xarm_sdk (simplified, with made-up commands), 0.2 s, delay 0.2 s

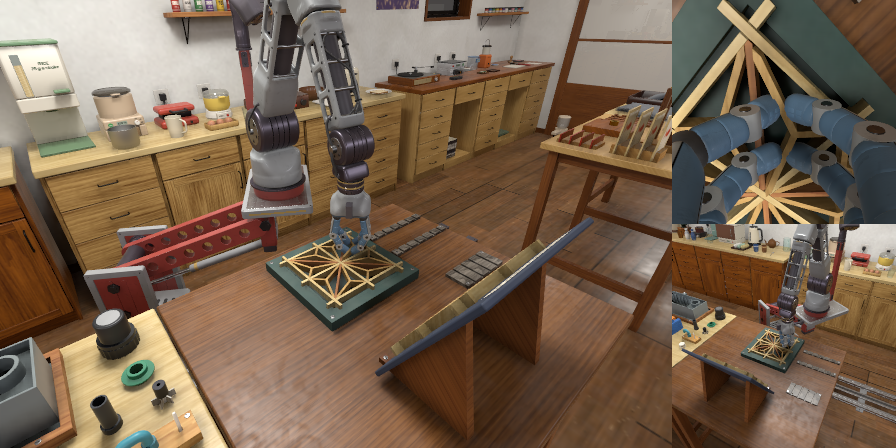R 474 -347 844, 0 2 -100, 97 -23 0, 1, tips 18 -9 146, 18 8 147, -18 8 146, -18 -9 146. Base. Camera 356 -1079 1335, 10 86 -50, 99 -13 -2
arm.set_servo_cartesian([473.6, -346.9, 844.3, -179.7, -1.0, 76.5])
arm.set_gripper_position(4)
arm.move_thumb(18.4, -8.8, 145.9)
arm.move_index(18.4, 7.8, 146.5)
arm.move_middle(-18.4, 8.1, 145.7)
arm.move_ring(-18.4, -8.6, 146.0)
base.move(0.0, 0.0, 0.0)

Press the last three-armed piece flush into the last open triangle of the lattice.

arm.set_servo_cartesian([473.6, -346.9, 842.4, -179.8, -1.0, 76.5])
arm.set_gripper_position(0)
arm.move_thumb(18.4, -7.9, 145.9)
arm.move_index(18.4, 6.8, 146.5)
arm.move_middle(-18.4, 7.1, 145.6)
arm.move_ring(-18.4, -7.7, 146.0)
base.move(0.0, 0.1, 0.0)
